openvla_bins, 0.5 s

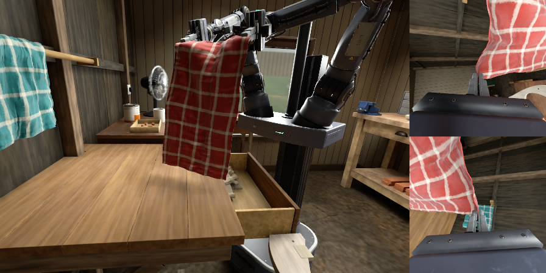R -66 -313 635, -49 54 -68, -14 -82 -55, 2. L 116 -283 545, -49 54 -68, 14 82 55, 2. Base. Camera 1156, 4 -96 -28

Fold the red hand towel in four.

128 128 128 128 128 128 0 128 128 128 128 128 128 0 128 127 129
